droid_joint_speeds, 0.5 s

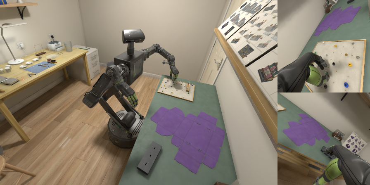R joints -25 68 82 128 94 -111 18, 255 -440 251, 0 0 -100, 100 0 0, 96, tips 15 -12 123, 21 106 124, 4 106 125, -13 107 122, -28 104 102. L joints 84 87 -86 128 84 -51 6, 389 288 87, 1 1 -100, -81 58 -1, 23, tips 15 -27 125, 24 -66 125, 6 -65 126, -10 -40 66, -21 -39 59. Torso joints 356. Base. Camera 588 -1036 835, -32 73 -60, 89 45 6

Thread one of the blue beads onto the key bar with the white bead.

[0.00, 0.00, 0.00, 0.00, 0.00, 0.00, 0.00, 0.00, 0.000, 0.000, 0.000, 0.000, 0.000, 0.000, 0.000, 0.000, 0.000, 0.000, 0.000, 0.000, 0.000, 0.000, 0.000, -0.13, 0.35, -0.06, 0.32, -0.11, 0.15, 0.00, 0.75, 0.000, 0.000, 0.000, 0.000, 0.000, 0.000, 0.000, 0.000, 0.000, 0.000, 0.000, 0.000, 0.000, 0.000, 0.000, 0.000, 0.000, 0.000, 0.000]
